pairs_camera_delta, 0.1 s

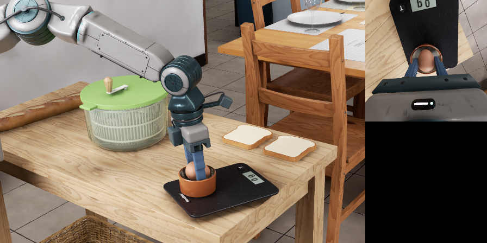R 31 107 1345, 15 90 41, 34 34 -88, 41. Camera 689, -6 -92 -39

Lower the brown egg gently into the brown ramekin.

position x=+1 y=+12 z=+5 rotation rx=+0.0 ry=+0.0 rz=+0.0 grip=-1
